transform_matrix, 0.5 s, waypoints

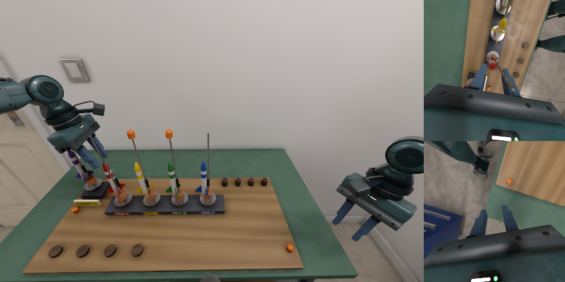R 329 -325 175, -13 20 -97, 87 50 -1, 33. L 498 325 247, 0 -25 -97, -100 0 -1, 34. Base. Head 0 35. Camera 117 -1 576, 82 -1 -57, -1 -100 0
right matrix: -0.482 0.866 -0.129 0.329 0.842 0.499 0.204 -0.325 0.241 -0.010 -0.971 0.175; gripper: 0.033
left matrix: -0.005 -1.000 0.004 0.498 -0.969 0.004 -0.247 0.325 0.247 -0.005 -0.969 0.247; gripper: 0.034
base: 0.000 0.000 0.000
head: -0.008 0.611

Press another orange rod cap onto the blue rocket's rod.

right matrix: -0.492 0.861 -0.125 0.348 0.837 0.508 0.204 -0.250 0.240 -0.004 -0.971 0.086
left matrix: -0.473 -0.876 -0.097 0.477 -0.855 0.483 -0.187 0.353 0.210 -0.006 -0.978 0.273
